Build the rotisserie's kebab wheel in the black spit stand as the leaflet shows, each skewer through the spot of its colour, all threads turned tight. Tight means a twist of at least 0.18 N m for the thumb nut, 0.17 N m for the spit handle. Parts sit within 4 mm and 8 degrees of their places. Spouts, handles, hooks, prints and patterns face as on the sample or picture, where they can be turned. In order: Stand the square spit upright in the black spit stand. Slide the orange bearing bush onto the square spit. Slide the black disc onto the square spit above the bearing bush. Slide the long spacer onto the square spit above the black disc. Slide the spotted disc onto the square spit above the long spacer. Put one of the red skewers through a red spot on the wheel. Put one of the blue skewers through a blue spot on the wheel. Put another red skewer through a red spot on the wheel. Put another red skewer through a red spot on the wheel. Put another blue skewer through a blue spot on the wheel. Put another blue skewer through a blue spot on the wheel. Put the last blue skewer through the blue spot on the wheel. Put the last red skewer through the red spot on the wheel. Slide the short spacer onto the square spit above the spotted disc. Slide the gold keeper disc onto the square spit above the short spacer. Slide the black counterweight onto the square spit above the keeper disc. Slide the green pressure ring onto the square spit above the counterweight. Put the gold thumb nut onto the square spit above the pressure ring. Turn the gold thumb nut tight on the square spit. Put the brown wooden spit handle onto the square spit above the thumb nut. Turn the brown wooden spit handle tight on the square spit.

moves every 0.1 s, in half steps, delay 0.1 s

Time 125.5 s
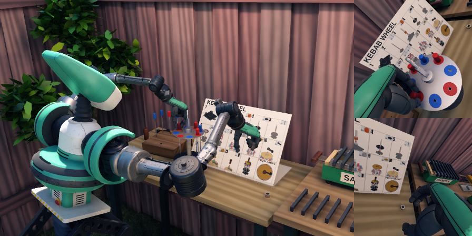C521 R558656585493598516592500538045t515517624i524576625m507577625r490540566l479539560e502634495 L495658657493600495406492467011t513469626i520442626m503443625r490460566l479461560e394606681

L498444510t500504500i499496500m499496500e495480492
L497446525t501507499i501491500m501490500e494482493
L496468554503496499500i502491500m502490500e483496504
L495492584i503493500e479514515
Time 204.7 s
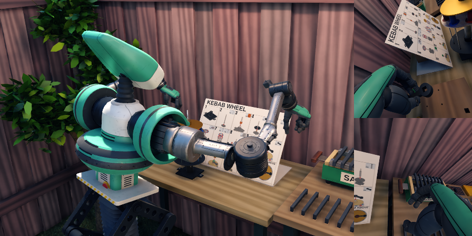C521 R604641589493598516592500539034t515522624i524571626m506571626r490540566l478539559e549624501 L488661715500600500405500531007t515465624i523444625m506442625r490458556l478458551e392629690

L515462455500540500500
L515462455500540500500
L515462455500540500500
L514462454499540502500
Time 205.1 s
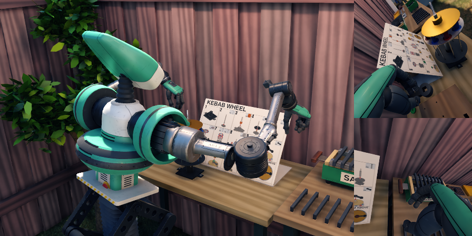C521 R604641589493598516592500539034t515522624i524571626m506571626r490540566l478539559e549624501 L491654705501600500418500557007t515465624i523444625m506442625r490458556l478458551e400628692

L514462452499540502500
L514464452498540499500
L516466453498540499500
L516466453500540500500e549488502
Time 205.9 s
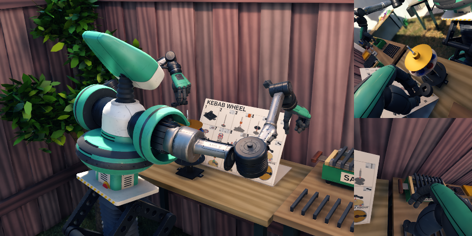C521 R604641589493598516592500538034t515522624i524571626m506571626r490540566l478539559e549624501 L497640685500600500463500593007t515465624i523444625m506443625r490457556l478458551e419625692

L516478448499540502500
L516478446500540500500e549480491
L516480446500540500500e542470491
L517482444500540500500e543468489
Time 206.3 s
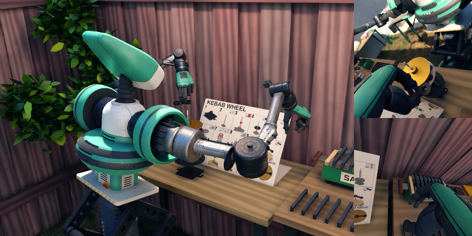C521 R605641590493598516592500539034t515522624i524571626m506571626r490540566l478539559e549624501 L500636674500600500491499600007t515465624i523444625m506443625r490457556l478458551e429621690

L517486444500540500500e544470487
L517486444498540499500e544466485
L517488444498540499500e543468482
L518488443500540500500e547468478
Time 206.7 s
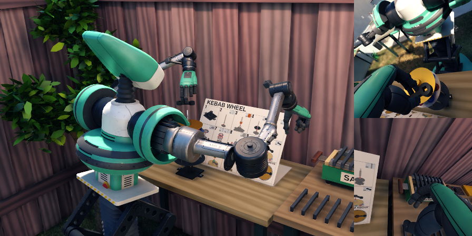C521 R605641589493598516592500538034t515522624i524571626m506571626r490540566l478539559e549624501 L504633663500600500520500598007t515465624i523444625m506443625r490457556l478458551e438614687

L518488443500540500500e546470475
L518488443500540500500e548474471
L516490442500538500500e546478471
L516490446500538500500e543466467
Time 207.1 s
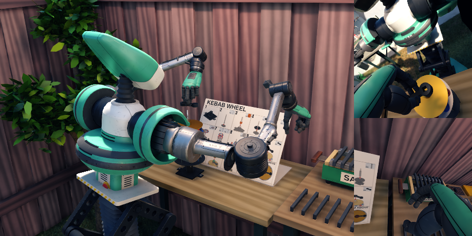C521 R604641589493598516592500539034t515522624i524571626m506571626r490540566l478539559e549624501 L508631651500600500548500588007t515465624i523444625m506443625r490457556l478458551e448609682

L511502459500530500500t502483494i499511496e534474474
L508508473500520500500e517482483
L502508488500510500500
hold
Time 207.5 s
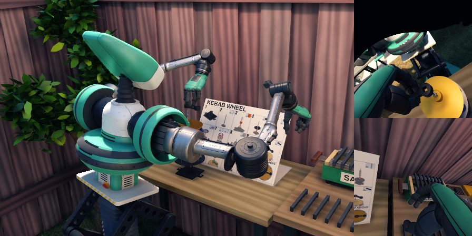C521 R605641589493598516592500539034t515522624i524571626m506571626r490540566l478539559e549623501 L510632643499600501564500577007t515465624i525444625m506442625r490457556l478458551e452604678

hold
hold
hold
Le498490499
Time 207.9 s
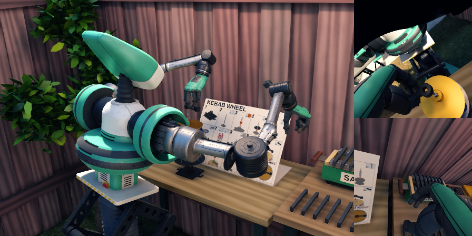C521 R605641589493598516592500539034t515522624i524571626m506571626r490540566l478539559e549624501 L510632643499600501564500577007t515465624i525444625m506442625r490457556l478458551e452605678

L501498498e493466495
Re500504500 Le488448491
L500496500501502498500e488444487
L498496499e485442483
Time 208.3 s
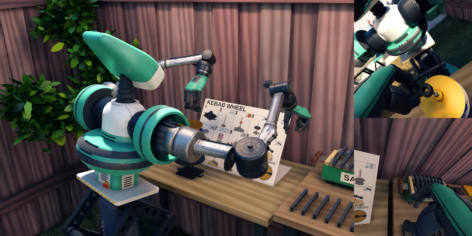C521 R605640589493598516592500539034t515522624i524571626m506571626r490540566l478539559e549624501 L510632643499600501564500576007t515465624i525444625m506442625r490457556l478458551e450596676

Le489444479
Le493444474
Le496448471
Le496456473
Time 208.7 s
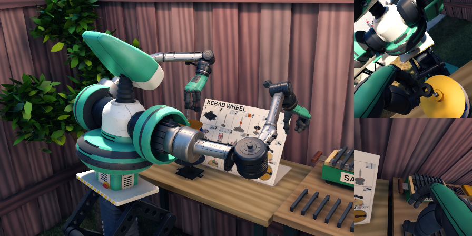C521 R605641589493598516592500539034t515522624i524571626m506571626r490540566l478539559e549624501 L510632643499600501565500576007t515465624i525444625m506442625r490457556l478458551e449585671

hold
L500498500
hold
L500498500
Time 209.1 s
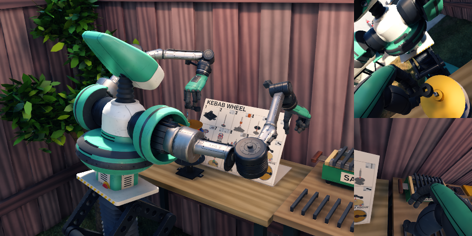C521 R605641589493598516592500539034t515522624i524571626m506571626r490540566l478539559e549624501 L510632644499600501565500576007t515465624i525444625m506442625r490457556l478458551e448582669

hold
L498502499497496501500t504483494i497511495
L499508504492492505500e501522515
L498524506490490505500e501536526
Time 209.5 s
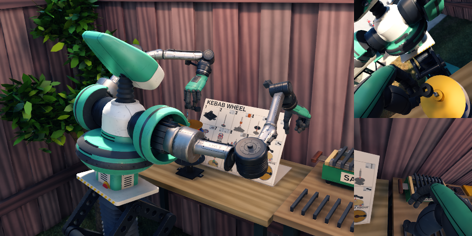C521 R604641589493598516592500539034t515522624i524571626m506571626r490540566l478539559e549624501 L510633643498600498563503578007t515465624i524444625m506442625r490457556l478458551e448584670

L499542504e499544530
L497548501e500538523
L498544499e503528514
L499534497e501518509
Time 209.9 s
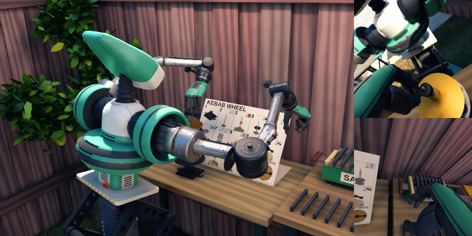C521 R605641590493598516592500538034t515522624i524571626m506571626r490540566l478539559e549624501 L510642644497600496560505579007t515465624i524444625m506442625r490457556l478458551e448591675

L500522500500500500500e501506503
L498512499
hold
hold
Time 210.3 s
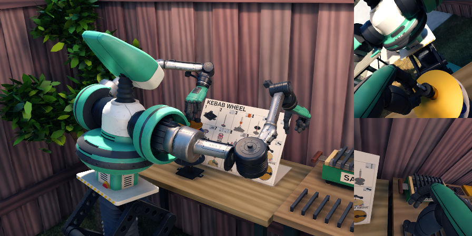C521 R604641589493598516592500539034t515522624i524571626m506571626r490540566l478539559e549624501 L509645644497600496561505579007t515465624i524444625m506442625r490457556l478458551e449592675

hold
L500506500
L500514500
L500512500
hold
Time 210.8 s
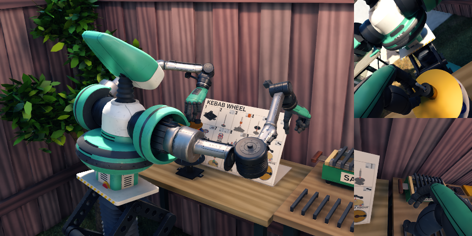C521 R604641589493598516592500539034t515522624i524571626m506571626r490540566l478539559e549624501 L510647644497600496560505579007t515465624i524444625m506442625r490457556l478458551e449593676

hold
R481498484 Lt502487496i497509497m500505498
R462498466 Lt501496499i499503499m500502499
R448498452 L498496499t500501500i501500500m500499500
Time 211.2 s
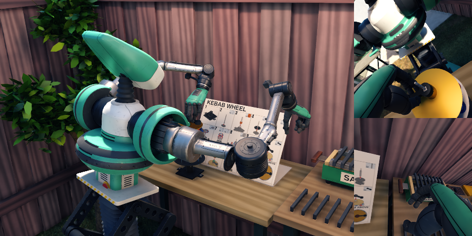C521 R602641587493598516592500538034t515522624i524571626m506571626r490540566l478539559e546622496 L510648644497600496560505579007t515465624i524444625m506442625r490457556l478458551e449593676

R440498445 Lt500501500i501499500m500499500
R437498441 Lt500501500i500498500m500498500
R437498441e428458436 L500494500t500502500i500498500m500497500
R437498441e421462439 L501476503499500497500t500505500i500494500m500494500r500501501l500501501
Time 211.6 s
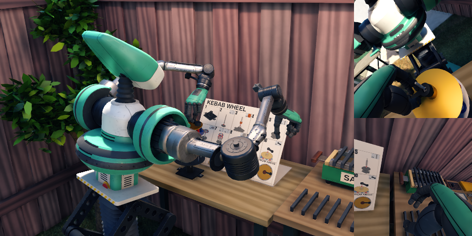C521 R590641576494598516592499538034t515522624i524571626m506571626r490540566l478539559e533614482 L510647644497600496560505579011t515467625i525442626m506440625r490457556l478458551e449593676

R438498444e420468447 L504456506496498494500t500510500i500489500m500489500r500501502l501502503
R450498453 L510448513488494487500t500510500i499488500m500490500r500501505l500502505
R462498466 L515454521480490479500r500501504e475520525
R479498481 L520466531478486474500r500501507e468544537
